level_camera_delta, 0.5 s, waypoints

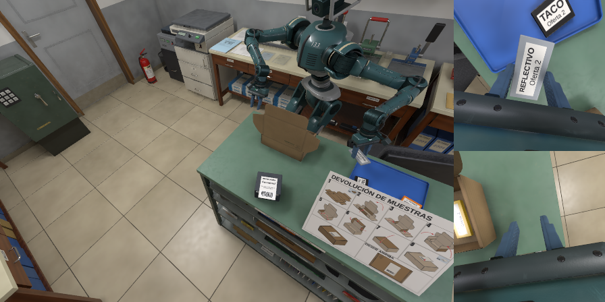R 93 795 1002, -22 94 -27, -79 -1 61, 36. L 566 839 627, 2 98 -18, -98 -1 -21, 49. Base. Camera 1786, -8 76 64, 100 10 0

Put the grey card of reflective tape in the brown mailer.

L364480580500567500498 B500500500
